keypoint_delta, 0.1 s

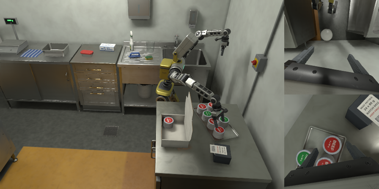R 608 1175 1227, 28 92 -29, -72 0 -69, 90. L 822 946 2044, 0 100 0, 31 0 95, 110. Base. Camera 1308, 0 59 81, 100 0 0

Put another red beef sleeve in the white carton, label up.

R506521497501500498501500499 L500500500 B500500500
